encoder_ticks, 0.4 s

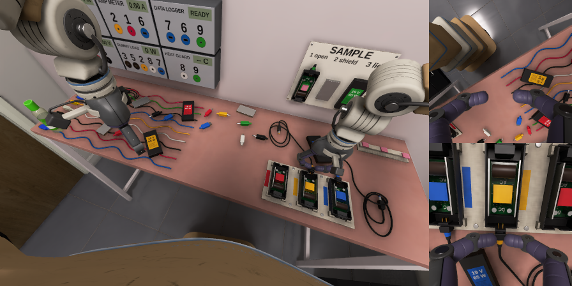R joints 102 32 -118 102 -67 5 79, 386 -256 37, 0 0 -100, 17 98 0, 9, tips 0 -13 130, 0 12 131. L joints 134 35 -111 133 -70 30 56, 289 232 206, 0 0 -100, 64 77 0, 32, tips 0 25 130, 0 -24 131. Torso joints 602. Base. Head 9 54. Camera 89 11 525, 58 9 -81, 16 -99 0
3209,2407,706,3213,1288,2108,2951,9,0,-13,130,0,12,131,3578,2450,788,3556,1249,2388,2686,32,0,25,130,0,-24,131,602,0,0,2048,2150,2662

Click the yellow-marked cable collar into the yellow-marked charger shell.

3205,2415,708,3210,1295,2112,2942,0,0,-7,126,0,1,125,3578,2450,788,3556,1249,2388,2686,32,0,25,130,0,-24,131,602,0,0,2048,2149,2662
